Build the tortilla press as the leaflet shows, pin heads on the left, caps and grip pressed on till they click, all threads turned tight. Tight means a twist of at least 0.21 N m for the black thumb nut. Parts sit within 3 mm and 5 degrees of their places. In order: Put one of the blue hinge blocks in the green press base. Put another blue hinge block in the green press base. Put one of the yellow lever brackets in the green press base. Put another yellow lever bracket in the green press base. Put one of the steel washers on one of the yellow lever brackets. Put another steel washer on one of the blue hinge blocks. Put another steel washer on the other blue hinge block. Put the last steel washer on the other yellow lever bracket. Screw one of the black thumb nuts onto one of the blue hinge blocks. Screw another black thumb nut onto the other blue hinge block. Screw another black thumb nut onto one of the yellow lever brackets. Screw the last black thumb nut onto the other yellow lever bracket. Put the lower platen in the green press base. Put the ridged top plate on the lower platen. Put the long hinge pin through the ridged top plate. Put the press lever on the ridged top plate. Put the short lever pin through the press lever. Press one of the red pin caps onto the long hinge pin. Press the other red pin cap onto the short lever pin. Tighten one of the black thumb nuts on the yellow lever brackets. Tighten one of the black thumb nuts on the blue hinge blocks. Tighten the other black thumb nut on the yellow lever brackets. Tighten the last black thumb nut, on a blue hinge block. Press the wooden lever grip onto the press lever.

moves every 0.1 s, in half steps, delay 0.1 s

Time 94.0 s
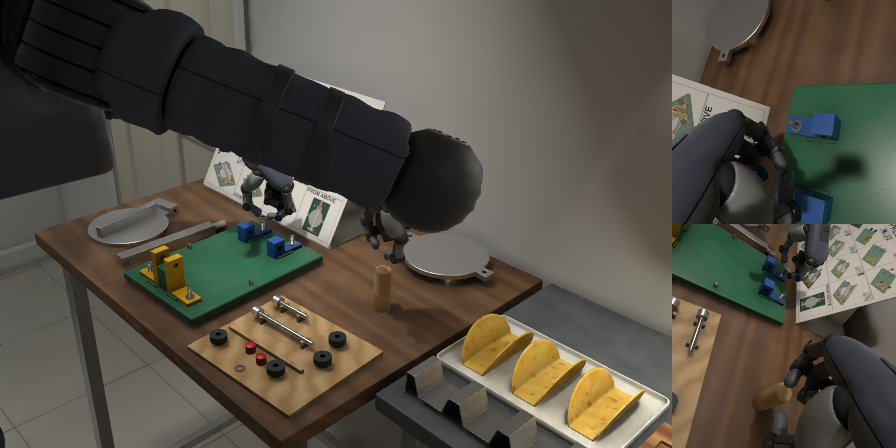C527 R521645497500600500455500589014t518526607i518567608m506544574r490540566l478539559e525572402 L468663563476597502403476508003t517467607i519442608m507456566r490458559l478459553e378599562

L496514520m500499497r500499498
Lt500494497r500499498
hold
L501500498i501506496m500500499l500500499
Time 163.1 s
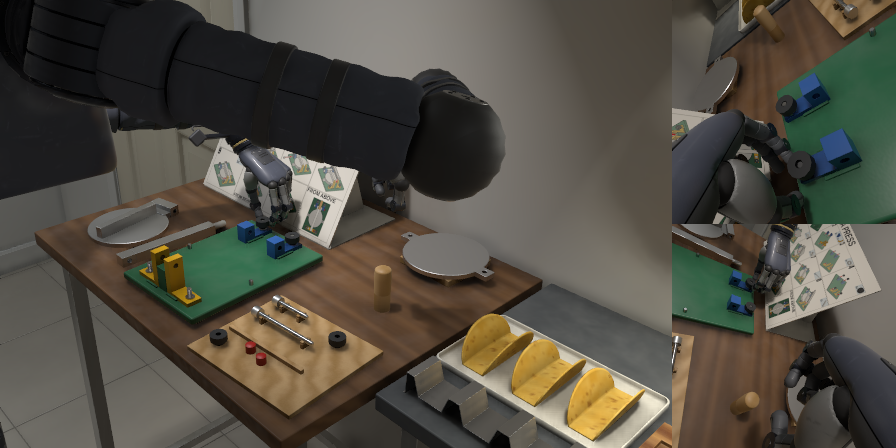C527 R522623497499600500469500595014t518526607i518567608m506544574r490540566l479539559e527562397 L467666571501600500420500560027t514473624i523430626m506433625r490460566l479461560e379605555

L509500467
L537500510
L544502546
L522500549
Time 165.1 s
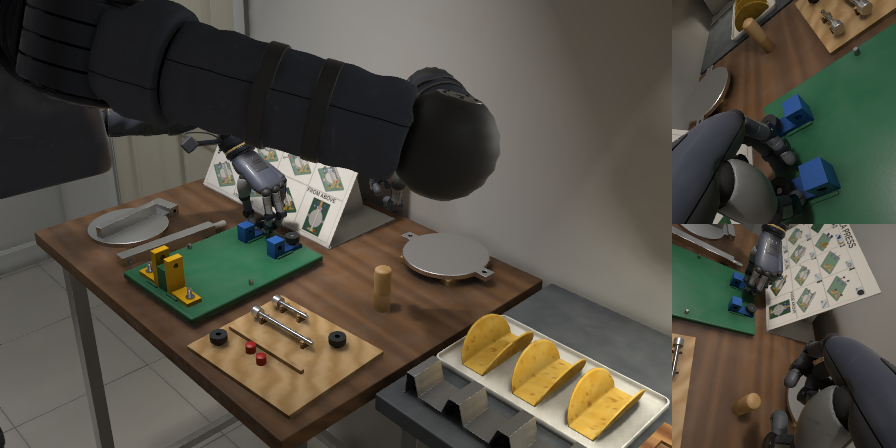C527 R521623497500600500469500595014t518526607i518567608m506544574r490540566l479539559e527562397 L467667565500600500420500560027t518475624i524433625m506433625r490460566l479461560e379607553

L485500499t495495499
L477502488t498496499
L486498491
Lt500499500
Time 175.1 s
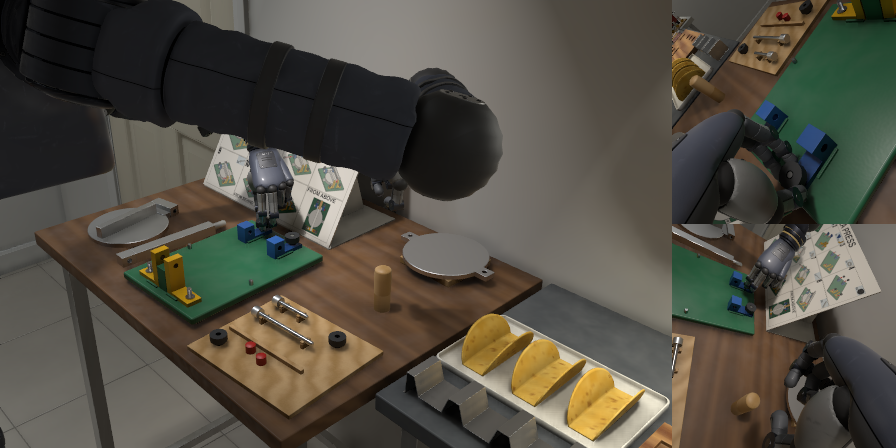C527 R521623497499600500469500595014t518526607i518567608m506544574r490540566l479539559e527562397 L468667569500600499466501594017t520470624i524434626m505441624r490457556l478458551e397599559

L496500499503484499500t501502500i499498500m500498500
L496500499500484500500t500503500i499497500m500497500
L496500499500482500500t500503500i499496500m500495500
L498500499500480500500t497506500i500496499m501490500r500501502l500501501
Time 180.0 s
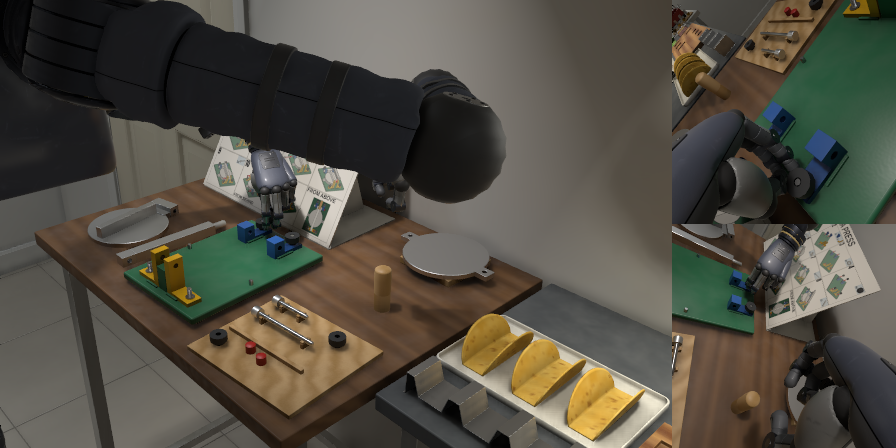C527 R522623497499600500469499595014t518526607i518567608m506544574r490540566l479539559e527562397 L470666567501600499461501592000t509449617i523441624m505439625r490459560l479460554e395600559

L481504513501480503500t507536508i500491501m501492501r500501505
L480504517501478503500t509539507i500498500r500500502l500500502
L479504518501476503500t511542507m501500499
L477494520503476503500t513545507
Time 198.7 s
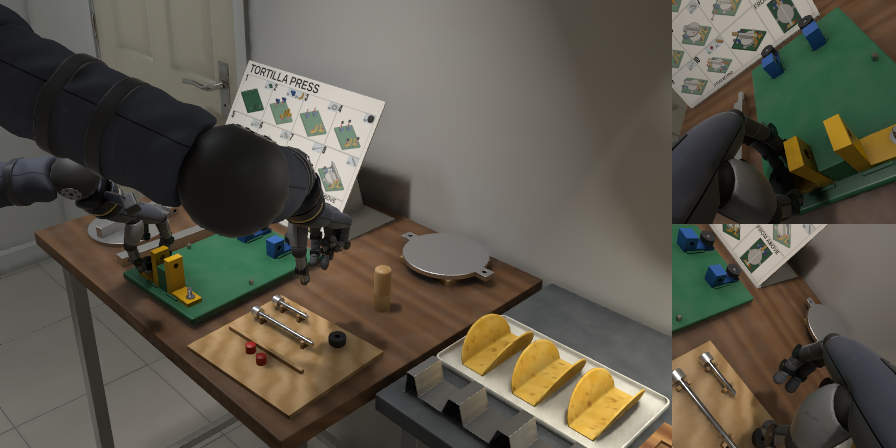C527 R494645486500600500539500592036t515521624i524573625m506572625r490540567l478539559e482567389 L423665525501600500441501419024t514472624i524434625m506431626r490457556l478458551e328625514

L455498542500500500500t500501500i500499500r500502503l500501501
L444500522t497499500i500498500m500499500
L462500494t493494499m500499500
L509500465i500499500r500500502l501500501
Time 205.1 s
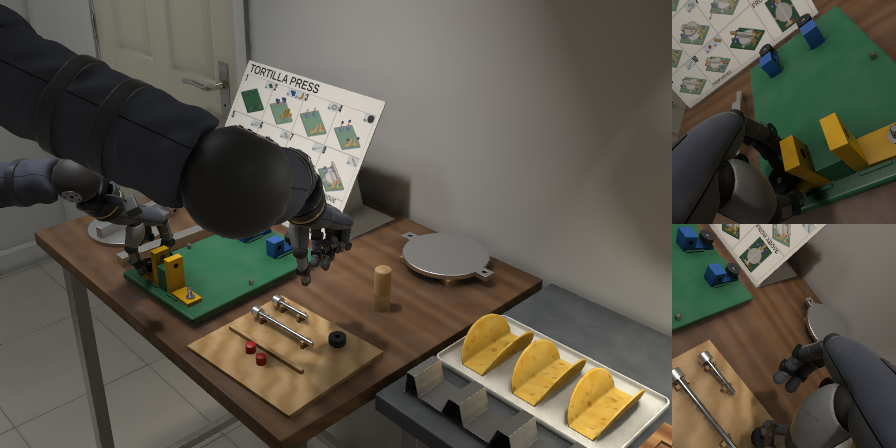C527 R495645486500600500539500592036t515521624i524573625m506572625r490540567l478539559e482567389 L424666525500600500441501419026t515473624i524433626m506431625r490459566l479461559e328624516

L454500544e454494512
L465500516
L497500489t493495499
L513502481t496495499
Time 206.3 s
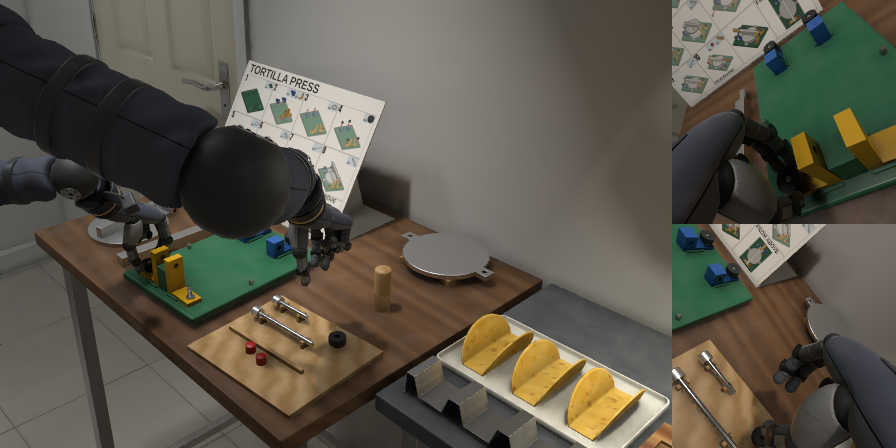C527 R494645486500600500539500592036t515521624i524573625m506572625r490540567l478539559e482567389 L421666527500600500441500420026t515474624i524433625m506433625r490459566l479461559e325624516

hold
hold
L497500501
L491500501
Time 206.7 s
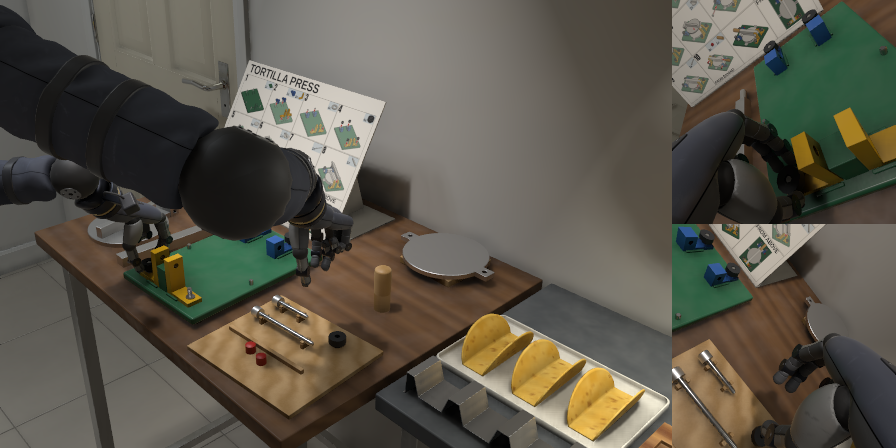C527 R494645486500600500539500592036t515521624i524573625m506572625r490540567l478539559e482567389 L421666527500600500441500420026t515474624i524433625m506433625r490459566l479461559e325624516

L477500505
L472500503
L501500484
L536500466
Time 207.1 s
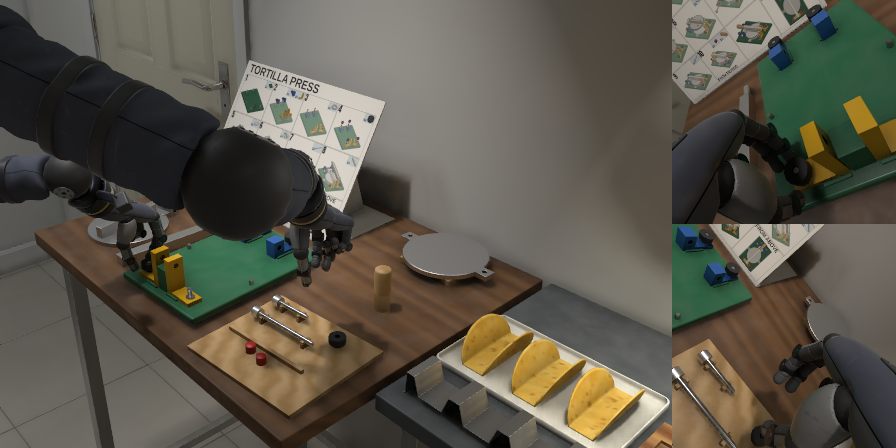C527 R495645486500600500539500592036t515521624i524573625m506572625r490540567l478539559e482567389 L417666528501600500441501420027t515473624i524430626m506433625r490459566l479461559e321624516

L549500480i500505499
L535500507i500505499
L491500533i500501500e491494527
L453500541t500501500e453490533
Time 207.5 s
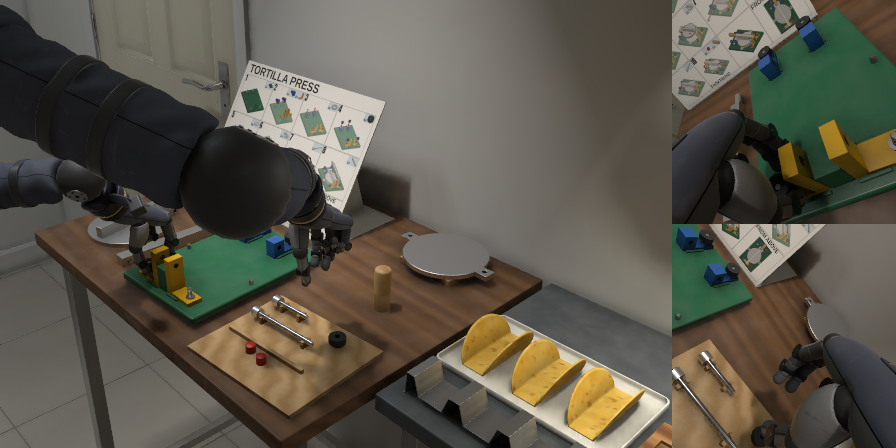C527 R495645486500600500539500592036t515521624i524573625m506572625r490540567l478539559e482567389 L424666526500600501441500420025t515473624i524434625m506432625r490459566l479461559e329625514

L444500522i500499500
L465500493t494495499i500499500
L512500464
L548502455t499499500
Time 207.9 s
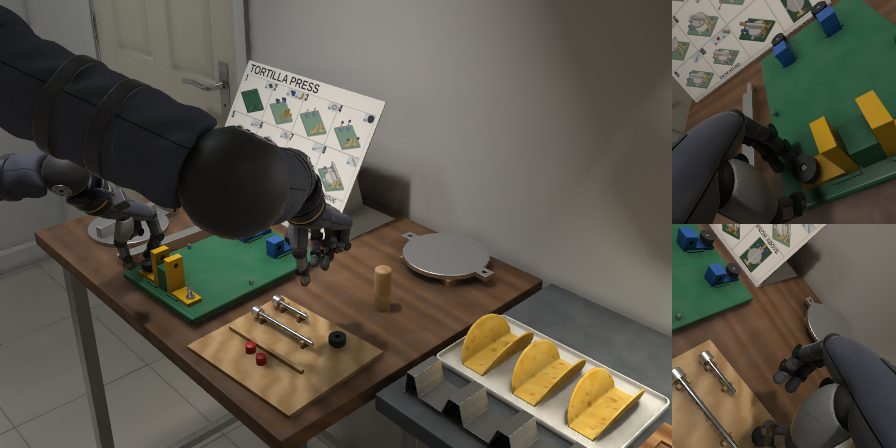C527 R494645486500600500539500592036t515521624i524573625m506572625r490540567l478539559e482567389 L416666529501600500441501420026t515474624i524433625m506433625r490459566l479461559e320623517

L557500474
L535500507t501500500i500504499
L488500536i500501500
L450500545e452490533
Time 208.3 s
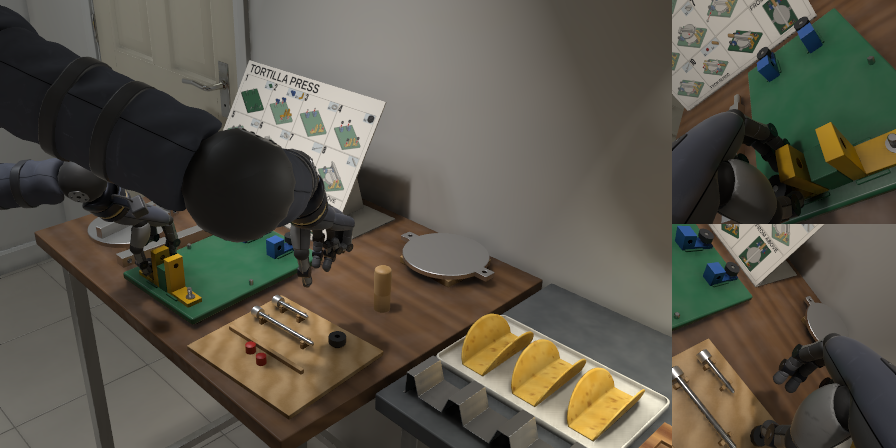C527 R495646486500600500539500592036t515521624i524573625m506572625r490540567l478539559e482567389 L425666526500600501441500420026t514473624i524433625m506432625r490459566l479461559e329625514

L444500522t497499500
L465500491t494495499
L512500462t498498500
L548500457t500499500
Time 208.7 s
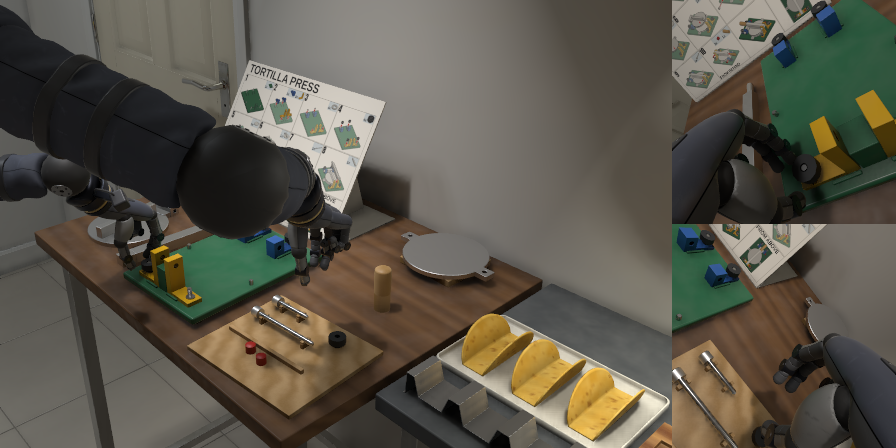C527 R494645486500600500539500592036t515521624i524573625m506572625r490540567l478539559e482567389 L416666529501600500441501420026t515474624i524433626m506433625r490459566l479461559e320623517

L554500476
L534500507i500504499
L488500536i500501500
L452500543e454488531
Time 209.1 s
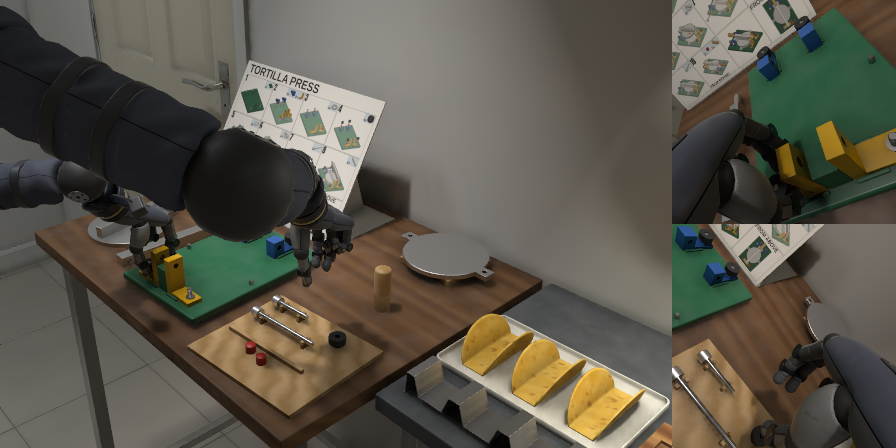C527 R495646486500600500539500592036t515521624i524573625m506572625r490540567l478539559e482567389 L425666526500600501441500419025t515473624i524433625m506432625r490459566l479461559e329625514

L446500523
L466500493t494494499
L512500464t499498500
L548500455
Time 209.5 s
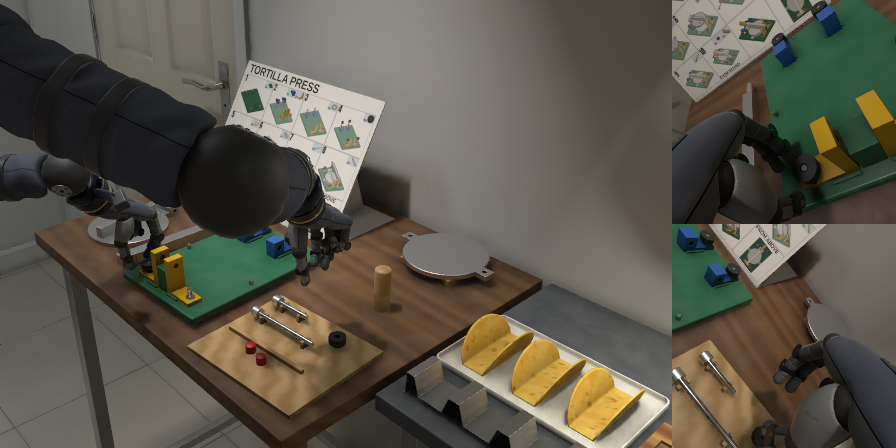C527 R494645486500600500539500592036t515521624i524573625m506572625r490540567l478539559e482567389 L416666529501600500441501420025t515474624i524433626m506433625r490459566l479461559e320623517

L554500476t501500500
L533500509i500503499
L488500538
L454500544500496500500e460492527
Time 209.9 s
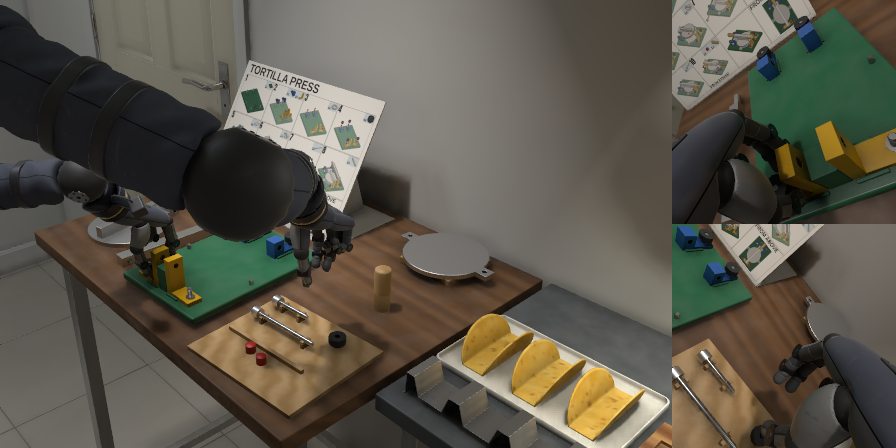C527 R495646486500600500539500592036t515521624i524573625m506572625r490540567l478539559e482567389 L425666526500600501441500420025t515473624i524433626m506432625r490459566l479461559e329625514

L465502518500472500500i500499500e489502490
L495502490500446500500t492494499e539510464
L511500478500434500500t496496499e563510449
L510498489502436501500t498497499e559506448
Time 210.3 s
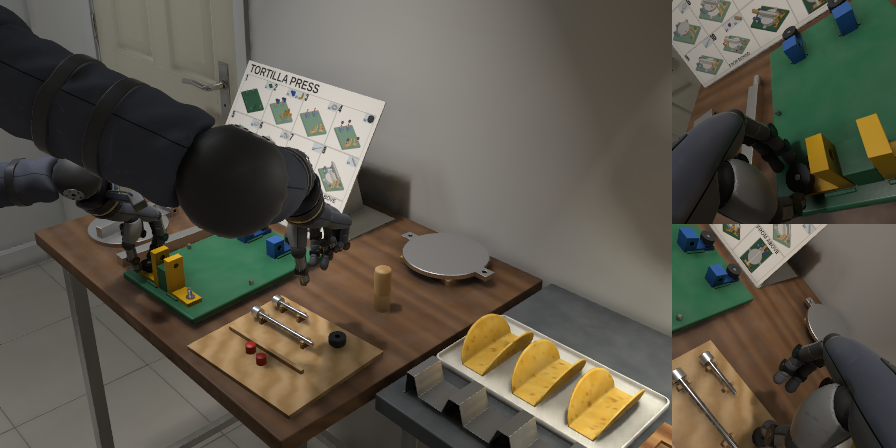C527 R494645486500600500539500592036t515521624i524573625m506572625r490540567l478539559e482567389 L419667529501600499458500409026t515474625i524433625m506433625r490459566l479461559e328625512

L504498493502458501500
Lt501498499
Lt502500500
Lt502501500
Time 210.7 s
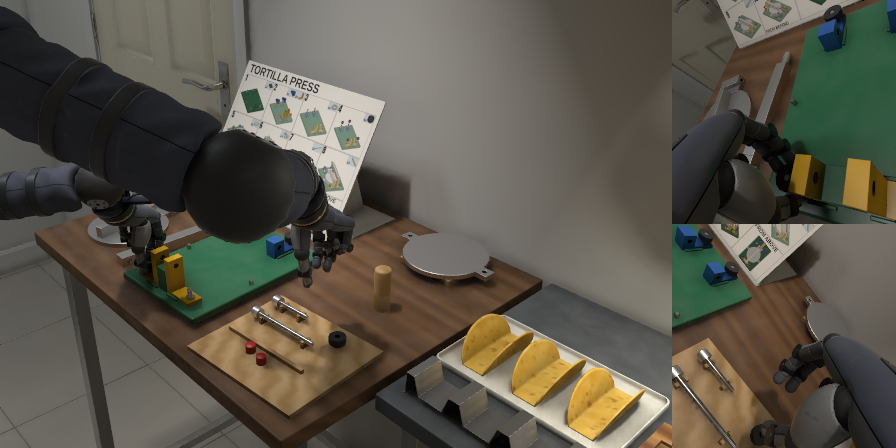C527 R495646486500600500539500592036t515521624i524573625m506572625r490540567l478539559e482567389 L421666527500600501487501401024t513472624i524433625m506433625r490459566l479461559e336626505

L499500502t502501501
L499500502
L499500504497500501500
Lt501500500
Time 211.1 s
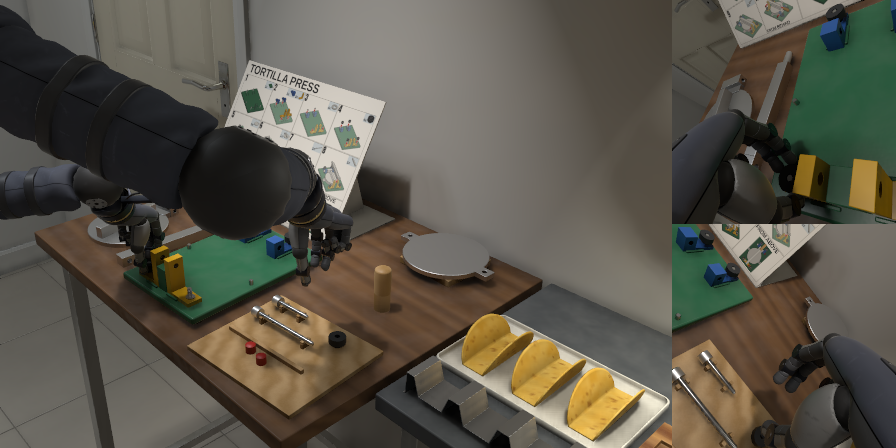C527 R494645486500600500539500592036t515521624i524573625m506572625r490540567l478539559e482567389 L420666527500600501487501401026t515474624i524433625m506433625r490459566l479461559e336626505

hold
hold
Lt500498500
hold
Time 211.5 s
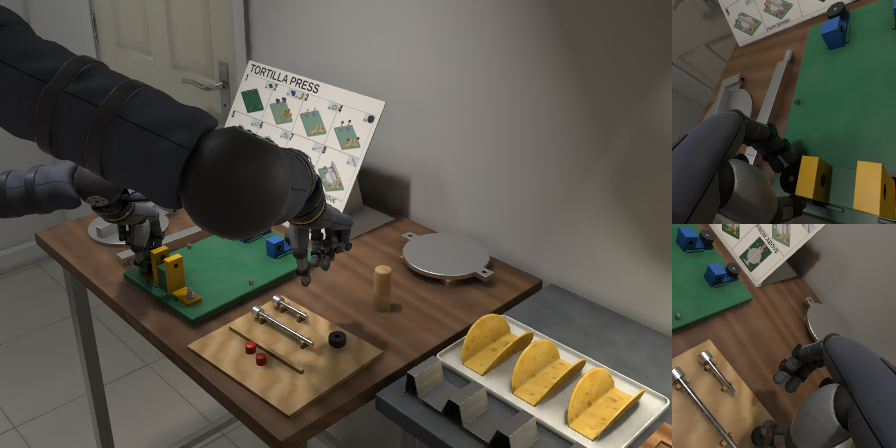C527 R494645486500600500539500592036t515521624i524573625m506572625r490540567l478539559e482567389 L420666528500600499487499401027t516475625i524433625m506433625r490459566l479461559e336626505

hold
L500500500
L501500498
Lt500498499
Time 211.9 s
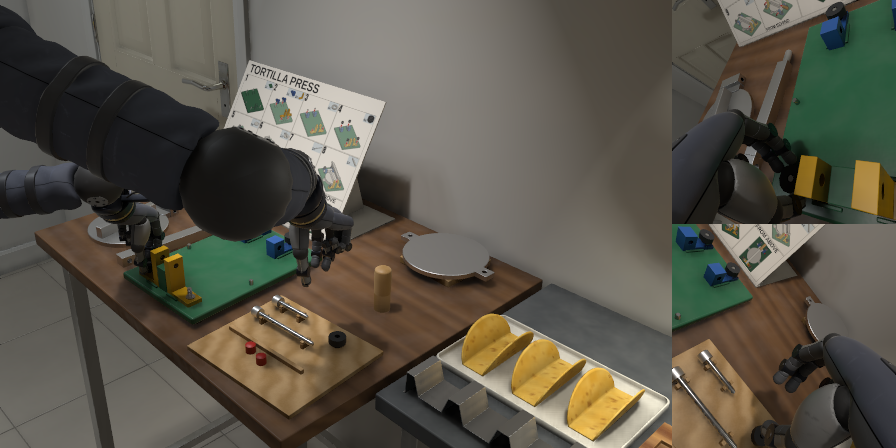C527 R494645486500600500539500592036t515521624i524573625m506572625r490540567l478539559e482567389 L420666528500600500487499401026t515474625i524433625m506433625r490459566l479461559e336626505

hold
hold
Lt500499500i500505500m500504500
Lt500501500
L499500502i500505500m500504500
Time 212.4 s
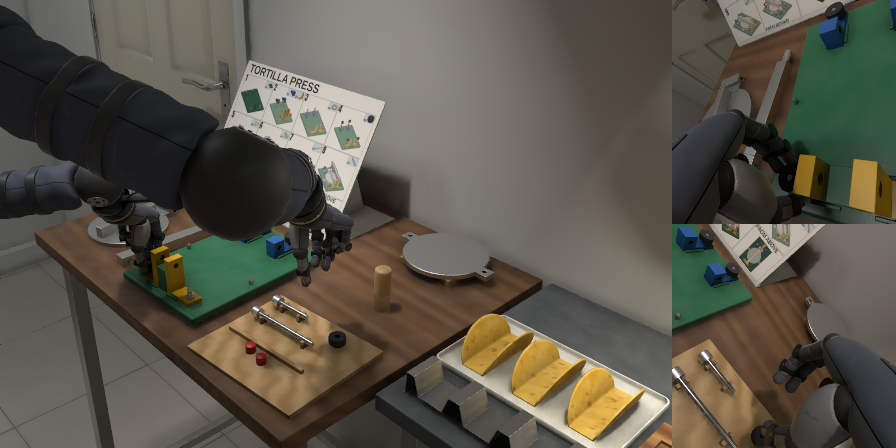C527 R494645486500600500539500592036t515521624i524573625m506572625r490540567l478539559e482567389 L420667527500600500487500401024t515473624i524435625m506435625r490459566l479461559e336626505

Li500499500m500504500
Lm500504500
Lm500504500
Lm500502500
Lt501491498i499506498m500503498r500500499l500500499
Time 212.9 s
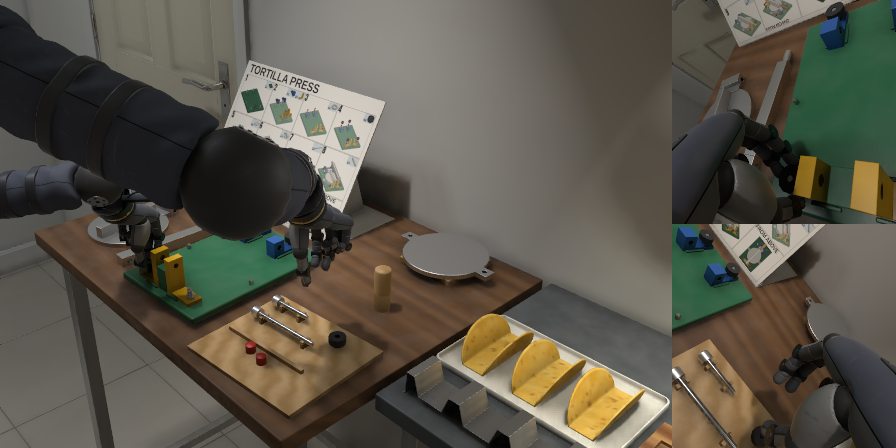C527 R494645486500600500539500592036t515521624i524573625m506572625r490540567l478539559e482567389 L420667528500600500487500401022t515475624i524434626m506440626r490459566l479461559e336626505

Lt501485497i499509498m500506497r500500497l500500497
Ll501500497
L500500500501516498500t501484496i499508498m500507497r500500497
L500500500500548500500t502481494i498509497m499508496r500500497l501499498
L502500501500574500500t502478493i498511497m499510496l500500498e442490574
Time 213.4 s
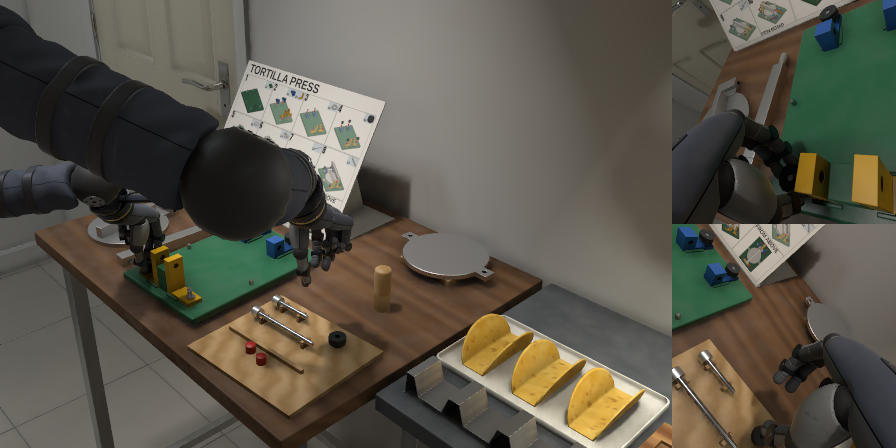C527 R494645486500600500539500592036t515521624i524573625m506572625r490540567l478539559e482567389 L420667528500600500478500402018t516472624i524437625m506440625r490459562l479461556e335626506

L501500503500590500500t501476491i498513495m499511495r500500497l500500498
L499500502498594499500t501474490i498515495m500511495l500500498
L500500500498592499500t500472489i498516494r500499497l500499498e453458611
L500500500500584500500t498473489i498517494l500499498
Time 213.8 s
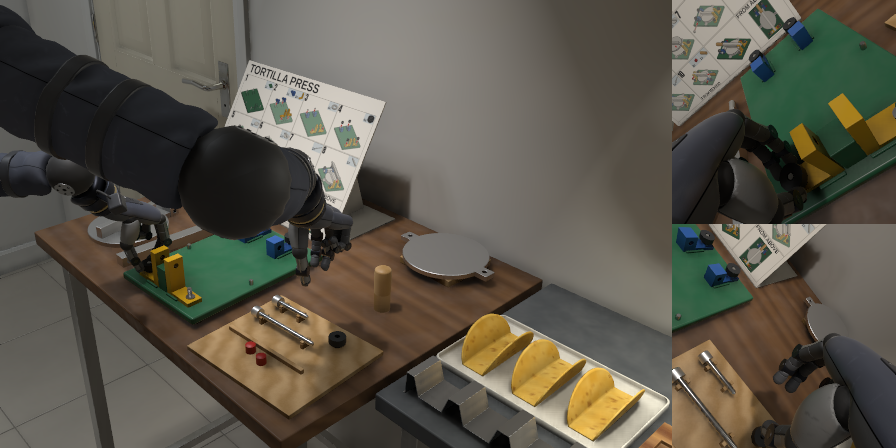C527 R494645486500600500539500592036t515521624i524573625m506572625r490540567l478539559e482567389 L420667528499600500423499436017t520471624i523435625m505442624r490460559l479460554e323622524

L500500500498568499500t496473490i498518494r500499498l500499498
L501498498498546499500t493474490r500499498
L501498498
L501498498500506500500t490475490r500499499l500499499
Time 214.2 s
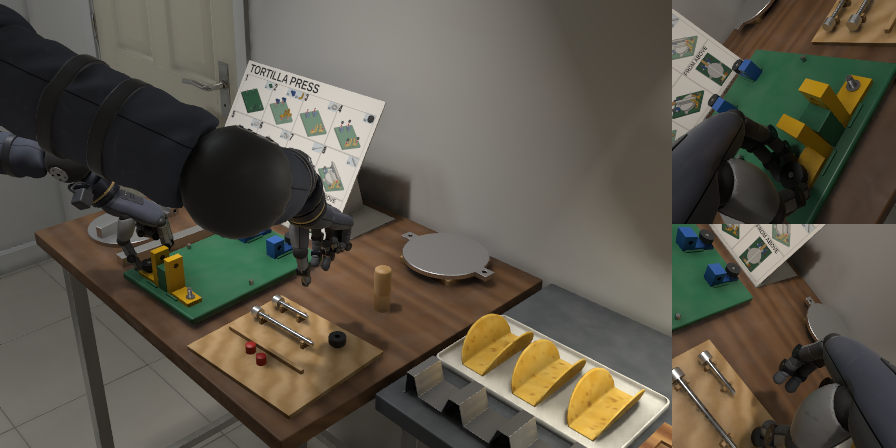C527 R494645486500600500539500592036t515521624i524573625m506572625r490540567l478539559e482567389 L420667528499600500404500474016t523470624i523435626m505443624r490458557l478459552e319614542

hold
Lt489474490r499499499
L501498498500496500500t494487496i499510497m500504498
L501498498500490500500t501500500i500500501m500501500r500501500l500501500
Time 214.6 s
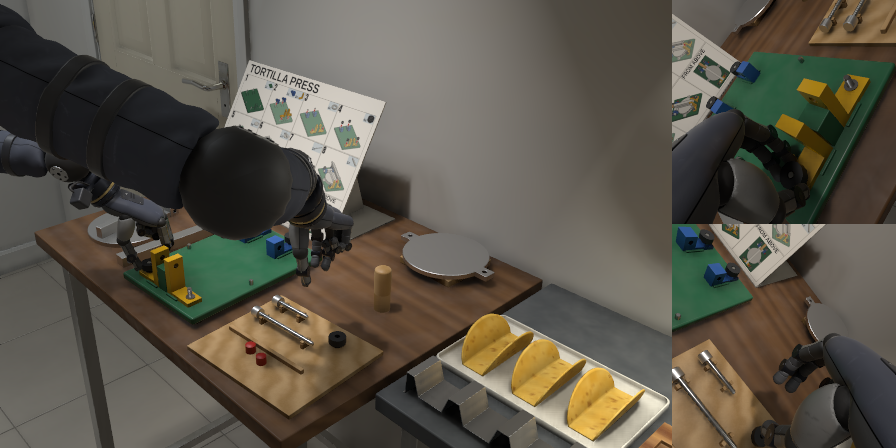C527 R494645486500600500539500592036t515521624i524573625m506572625r490540567l478539559e482567389 L420667528499600500404500474016t523470624i523435626m505443624r490457556l478458551e319613542

L501498498500486500500t500501500i500498500m500498500
L499500497500482500500t500502500i500497500m500497500
L499500497500480500500t499503500i500496500m500496500
L501500498500480500500t497505500i500496499m500490500r500501502l501500501
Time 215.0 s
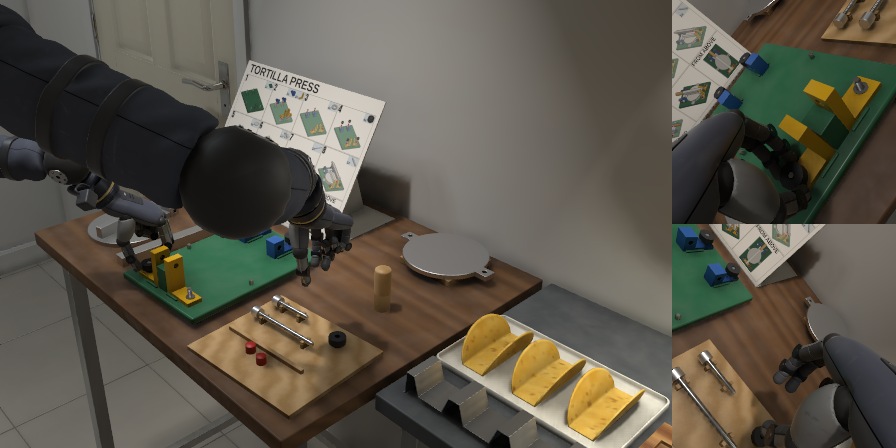C527 R494645486500600500539500592036t515521624i524573625m506572625r490540567l478539559e482567389 L420667528500600500407500463021t523472624i523431626m505441624r490459556l478459551e319615539

L503500499500480500500t495503500m501489500r500501504l501501503
L500500500500478500500t494502501i500500499m502489501r500501507l501501506
L499500502500464500500i500501500m501496501
L500500500500442500500t497500500m501500500r500500504l500501504e524528434
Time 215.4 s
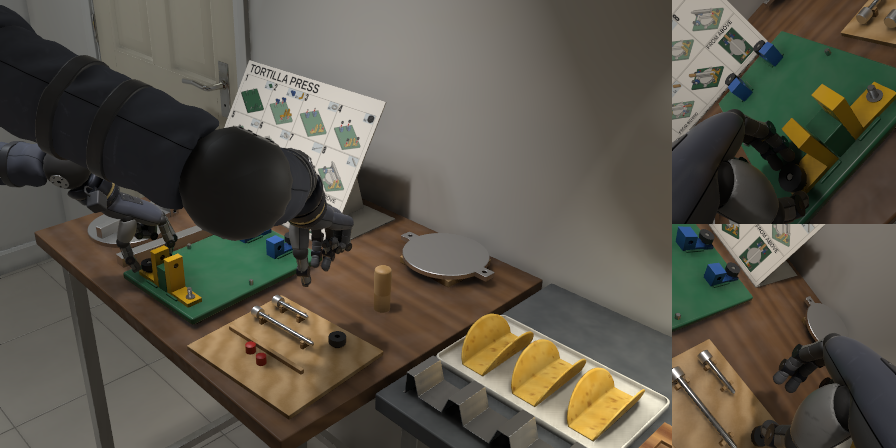C527 R494645486500600500539500592036t515521624i524573625m506572625r490540567l478539559e482567389 L420666528500600500415500448032t518476624i523429625m506429625r490460561l479460555e319618533

L499500497502426501500t498500500m500502500r500500502l500500502
L499500497502420501500r500500502l500500502
L501500498502420501500r500500502e555520415
L501500498500420500500
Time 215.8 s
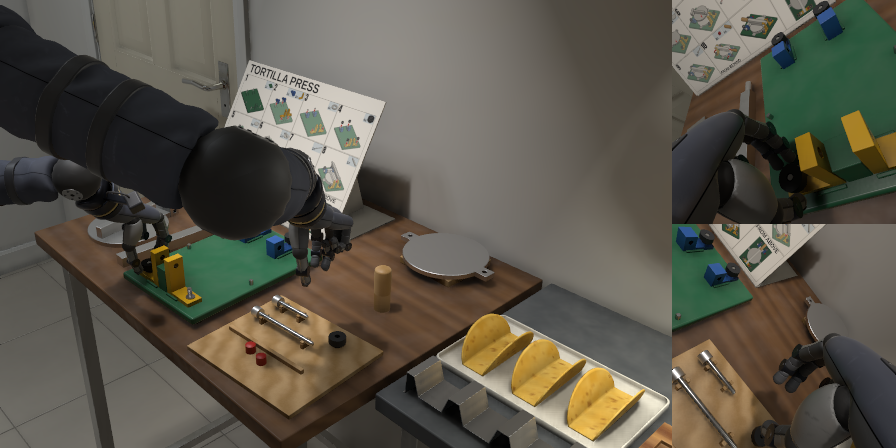C527 R494645486500600500539500592036t515521624i524573625m506572625r490540567l478539559e482567389 L420667528500600499453499412031t516476624i523430625m506430625r490460565l478461558e326624517

L500500500500438500500l501500501
L498500499501468503500
hold
hold
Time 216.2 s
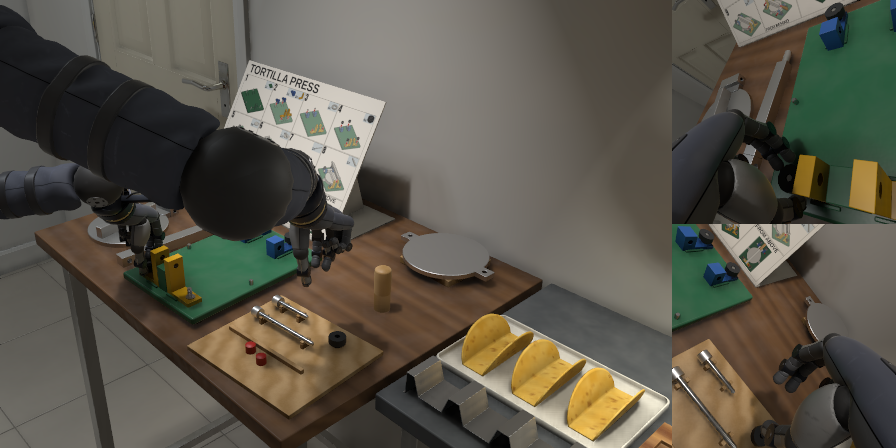C527 R495645486500600500539500592036t515521624i524573625m506572625r490540567l478539559e482567389 L420667527500600500487500401031t515476625i523430625m506430625r490460566l479461559e336626504

hold
Lt500495500i500504500m500504500
hold
Lt500495500i500504500m500505500
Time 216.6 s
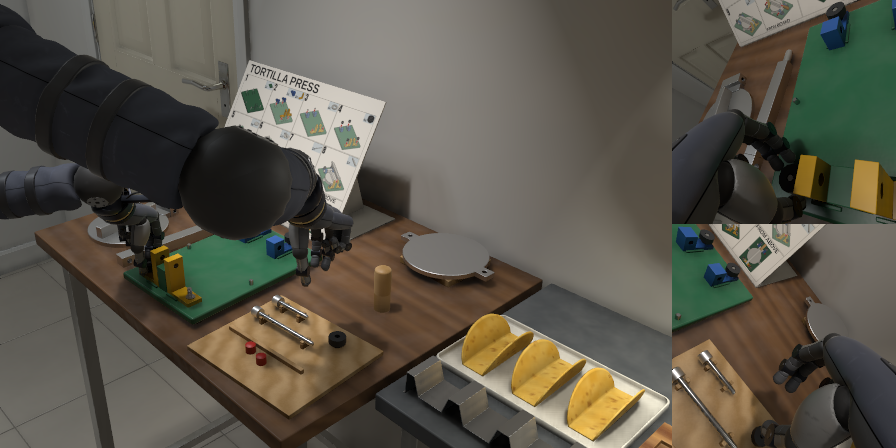C527 R494645486500600500539500592036t515521624i524573625m506572625r490540567l478539559e482567389 L420667527500600500487500401027t515474625i523432625m506432625r490460566l479461559e336626504

Lt499500500i500504500m500505500
Li500504500m500505500
Li501500500m500505500
Li500499500m500505500
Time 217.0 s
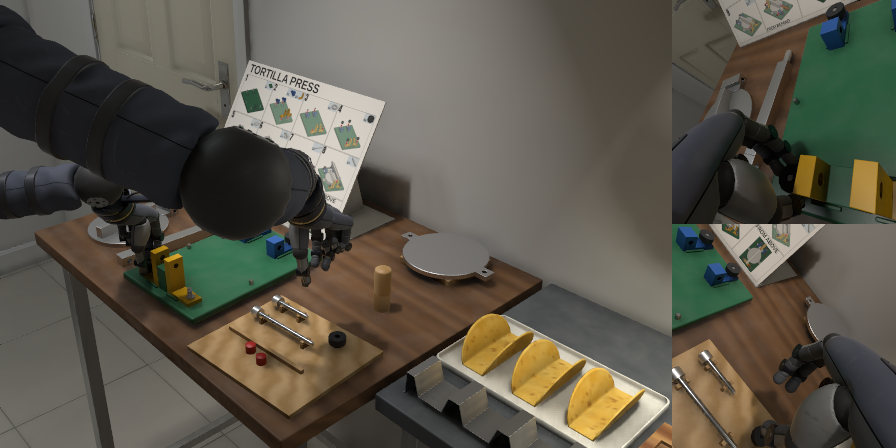C527 R494645486500600500539500592036t515521624i524573625m506572625r490540567l478539559e482567389 L420666528500600500487500401023t515474625i524435626m506438625r490460566l479461559e336626504

Lt500497499i500501500m500500499
Lt501487497i499506499m500503498r500500499l500500499
Lt502481495i499510498m500506497r500500497l500500497
L500500500500518500500t501483495
L502500501501548498500t501481495i499510497m499508497r500500497
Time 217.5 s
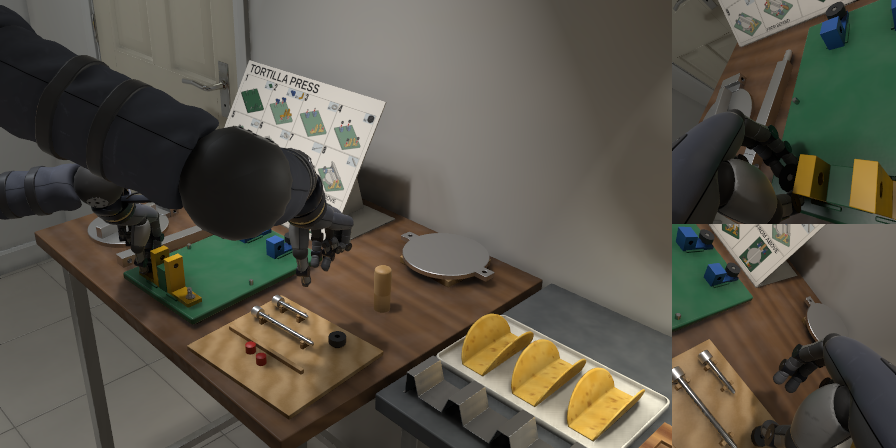C527 R494645486500600500539500592036t515521624i524573625m506572625r490540567l478539559e482567389 L420667527500600500486500401019t515472624i524436626m507439625r490460564l479461558e336626504

L502500501501574498500t501478493i498512496m499509496r500500497l501500498e442490576
L504500501498590499500t500475491i498513495m499510495l501499498
L504500501498596499500t497473490i498515495m500511495r500500497l501499498
L506498500499596497500t494470488i498517494r500500497l500500498e455460614
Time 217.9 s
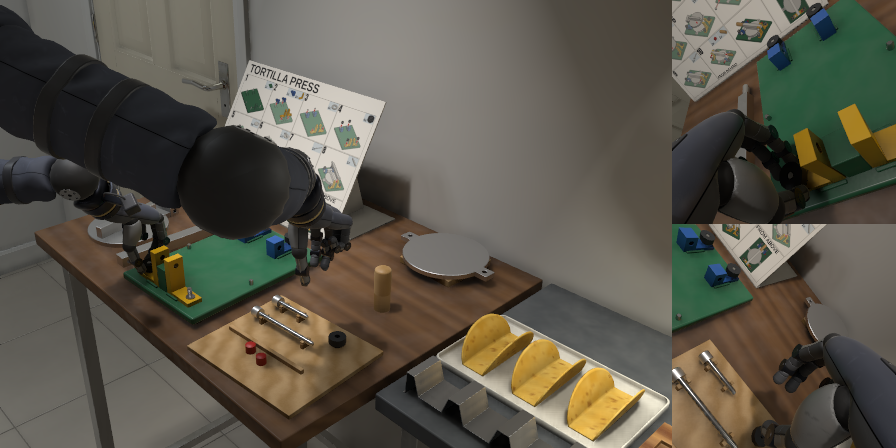C527 R494645486500600500539500592036t515521624i524573625m506572625r490540567l478539559e482567389 L420667528499600500436500423016t522471624i524435626m505443623r490460561l479460555e325624518

L508498496499586497500t496472488i497518493m501506497l500500498
L508498494498570499500i497519493m501503498r500499497l500500498
L506496494498548499500l500499498
hold
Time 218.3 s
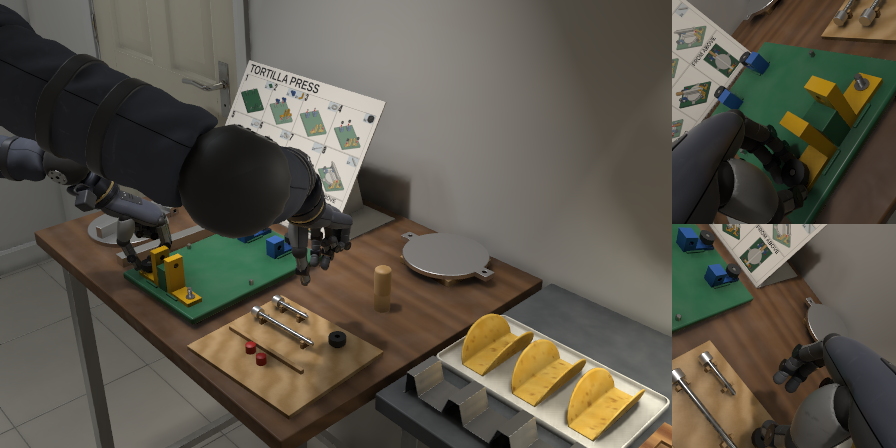C527 R494645487500600500539500592036t515521624i524573625m506572625r490540567l478539559e482567389 L420667529499600501405500469014t520469624i522434625m506446622r491460558l479460553e318615539

Lt493473489m500502499r499499499
Lt499474490i498522493m500504499l500499499
Lt504477491i498522492r499499499
L501498498500500500500
Lt506476490i498524491m500504498r500498499
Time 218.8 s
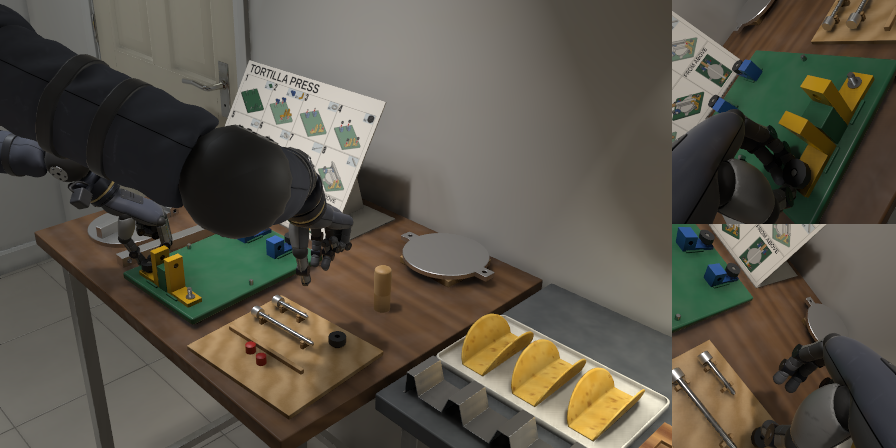C527 R494645486500600500539500592036t515521624i524573625m506572625r490540567l478539559e482567389 L420667529500600501403500474007t510464622i522435626m506448622r490458556l478458551e318613542

L500500494t508476490i499520494m499507496
Li498518494m499509496
hold
Lt508480491i497518493m500510496
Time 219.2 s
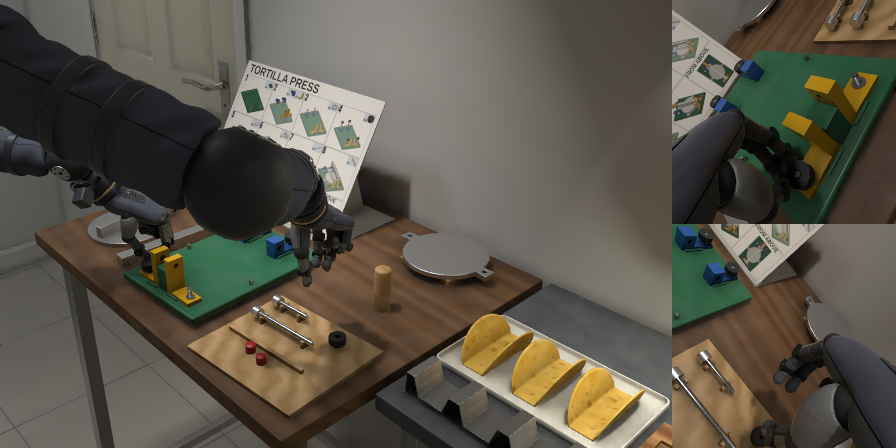C527 R495646486500600500539500592036t515521624i524573625m506572625r490540567l478539559e482567389 L420667530500600501404500474000t509457620i524438626m506448622r490457556l478458551e318613543

Lt508479491i497519493
Lt508480490m499510495
L499500485497496501500t507485493i497515495m498506497r500501501l500500501
L500500481498490499500t506501499i498504498m498495500r500502504l500501503
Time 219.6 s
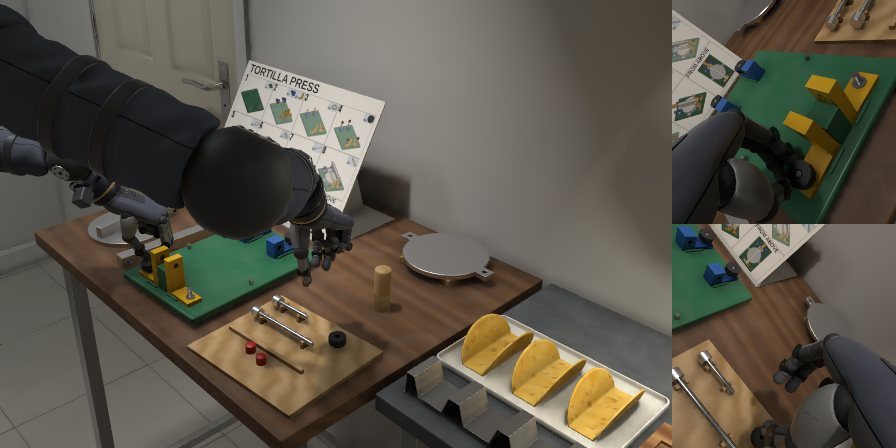C527 R495646486500600500539500592036t515521624i524573625m506572625r490540567l478539559e482567389 L420667531500600501404501474000t510457621i525438626m508448623r490457556l478458551e318613543

L500498479498484499500t506517502i500494499m500484502r500501506l500501505
L500498481498482499500t506520503i500492500m500481503r500502506l501502507
L499498483498482499500t508522504i500492500m500486502
L501500490500480500500t508515502r500500502l501501503
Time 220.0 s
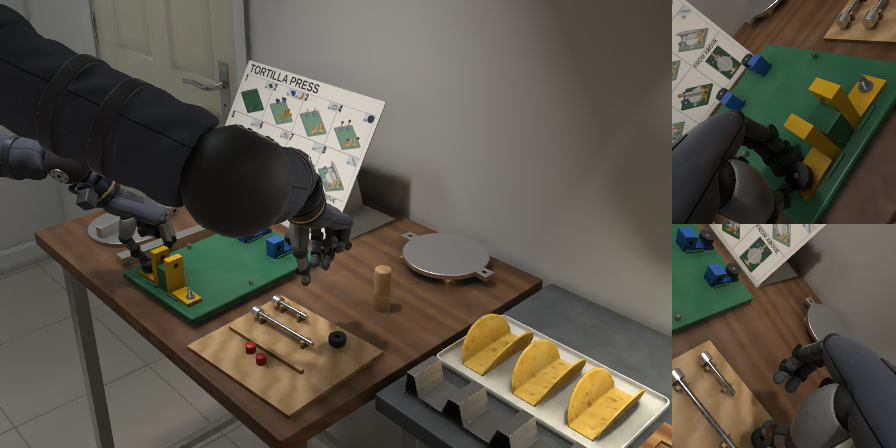C527 R494645487500600500539500592036t515521624i524573625m506572625r490540567l478539559e482567389 L420667529501600500407501464020t510469622i524434625m506435625r490459561l478460556e318616538

L501500498499478502500t503504501i499499500m500499500r500500502
L501502503499476502500t500498500r500500502l500500501
L501500503500460500500t498495500r500500502
L500502500500438500500t498496500m500501500r500500502
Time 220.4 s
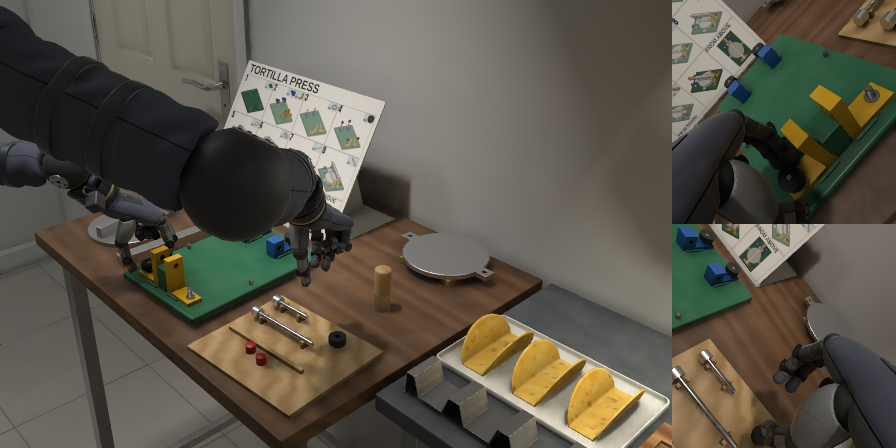C527 R494645486500600500539500592036t515521624i524573625m506572625r490540567l478539559e482567389 L421666528500600500413500450036t517481624i524430626m506429626r490460564l479461559e320619532

L499500497500424500500e537530413
L499498496502420501500
L501498498502420501500
L500500500500420500500
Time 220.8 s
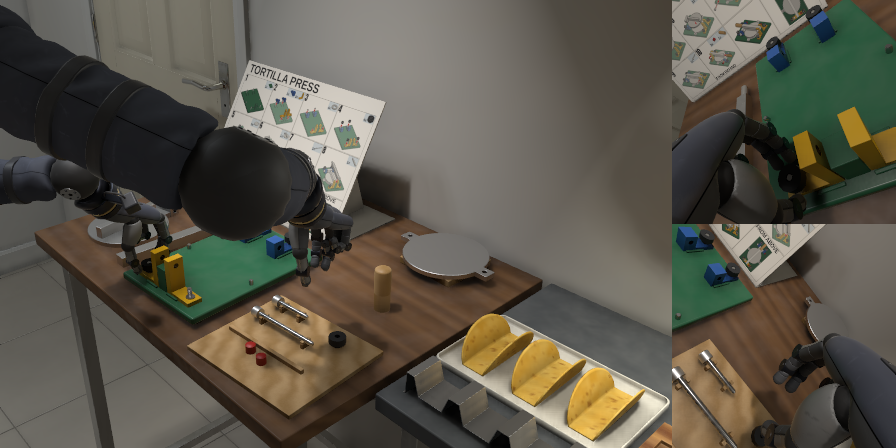C527 R494645486500600500539500592036t515521624i524573625m506572625r490540567l478539559e482567389 L420667527500600500449500414032t515477624i523430626m506430626r490460566l478461559e327624515

L500502500500444500500e548504450
L501500498502476501500
hold
hold
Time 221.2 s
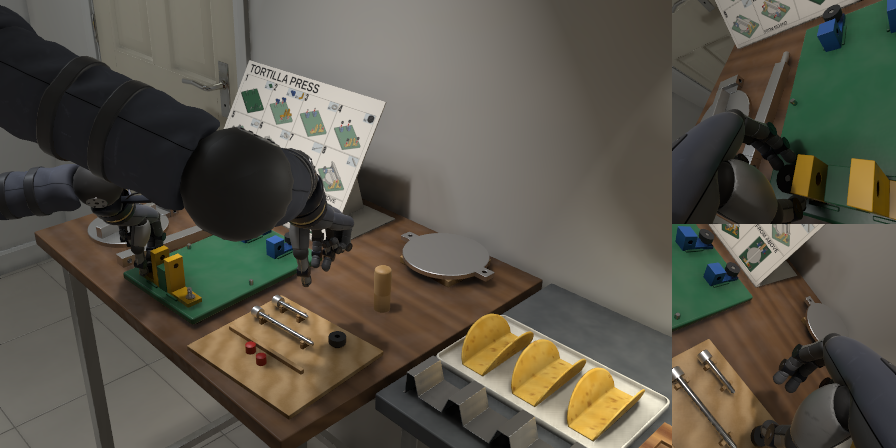C527 R495645486500600500539500592036t515521624i524573625m506572625r490540567l478539559e482567389 L421667527501600500487500401032t515477624i523430626m506430626r490460566l478461559e336626504

Lt500499500i500502500m500502500
Lt500496500i500506500m500506500
L500500500
Lt500496500i500506500m500506500
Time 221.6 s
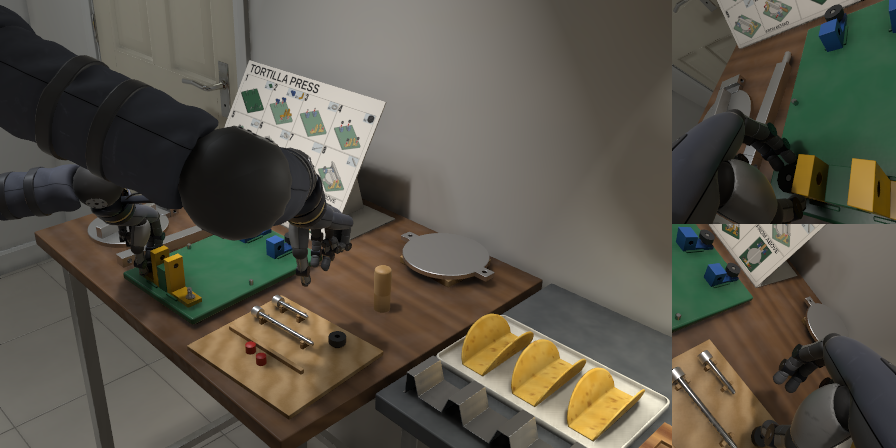C527 R494645486500600500539500592036t515521624i524573625m506572625r490540567l478539559e482567389 L420667527500600500487501401029t515476624i523432626m506432626r490460566l478461559e336626504

Lt500496500i500506500m500506500
Lt500501500i500501500m500506500
Lt500497499i500503499m500502499
Lt501485496i499508497m500506496r500500498l500500499
